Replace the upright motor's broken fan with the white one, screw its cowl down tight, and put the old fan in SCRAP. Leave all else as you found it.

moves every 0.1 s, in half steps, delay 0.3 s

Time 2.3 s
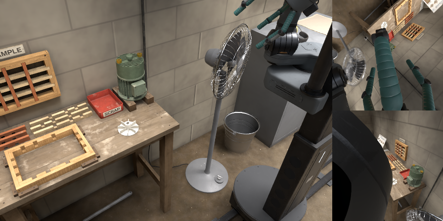C539 R565587459440577523440476424128e612547498

R500476500e500464504
R498488501e499480503
hold
hold
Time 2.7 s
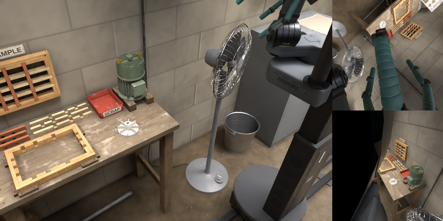C539 R565579460440577523440476424128e612538499

hold
hold
hold
B500504500
B500512500
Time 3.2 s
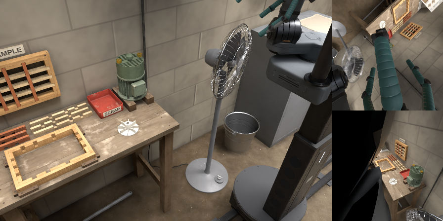C539 R565579459440577523440476424128e612538499

B500520500
B500527500
B501534500
B501541500
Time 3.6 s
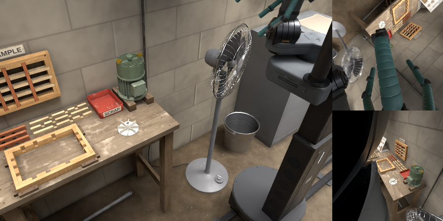C539 R561579457440576523440476424128e608538496

B500547500
B500552500
B500557500
B501561500
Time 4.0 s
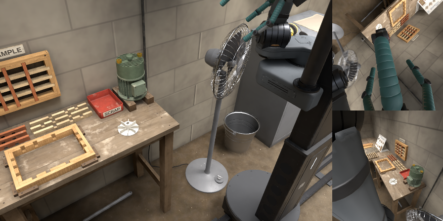C539 R547579447440577523440476424128e593538486

B501564500
B500568500
B501569500
R501500497 B501570500
